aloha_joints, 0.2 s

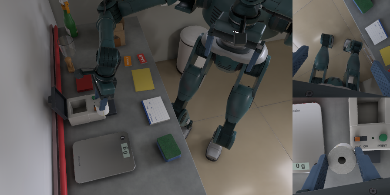R joints 63 51 -62 95 -121 93 -107, 531 -319 154, 23 -15 -96, -58 -81 -2, 47. L joints 120 23 -84 100 -59 102 -99, 364 48 412, 0 0 -100, 0 -100 0, 110. Torso joints 336. Camera 914 110 891, -52 -31 -79, -51 86 0
[2.087, 0.407, -1.459, 1.744, -1.038, 1.780, -1.720, 1.00, 1.106, 0.897, -1.077, 1.666, -2.106, 1.619, -1.863, 0.43, 0.336]

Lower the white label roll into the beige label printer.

[2.088, 0.407, -1.460, 1.745, -1.038, 1.780, -1.720, 1.00, 1.078, 1.000, -1.056, 1.654, -2.087, 1.584, -1.865, 0.29, 0.336]
